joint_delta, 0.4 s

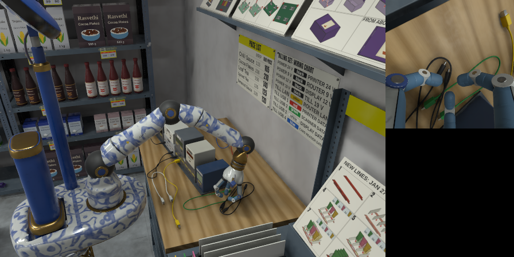R joints 4 53 -24 73 13 76 -141, 521 -177 926, -33 2 -95, -36 92 14, 27, tips 0 -21 133, 18 11 133, -19 10 133. Torso joints 567. Base. Camera -29 -1042 1790, 37 80 -46, 90 -43 -2

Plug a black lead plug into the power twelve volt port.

R464502511523468464401499t500501501i500500500m500500500 B500500500
